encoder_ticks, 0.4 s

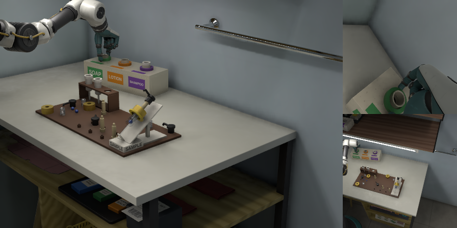R joints 65 10 44 12 -69 -12, 727 -323 902, 1 0 -100, 100 6 1, 31, tips 15 15 124, 15 77 125, 7 45 63, -10 43 56, -22 42 51. Torso joints 298. Base. Camera -1131 -1425 1469, 86 38 -35, 40 -91 0
2787,2163,2554,2186,1268,1917,31,15,15,124,15,77,125,7,45,63,-10,43,56,-22,42,51,298,0,0,2048

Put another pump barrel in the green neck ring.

2784,2167,2603,2187,1222,1925,39,15,9,124,15,84,125,7,45,69,-10,40,62,-22,40,55,298,0,0,2048
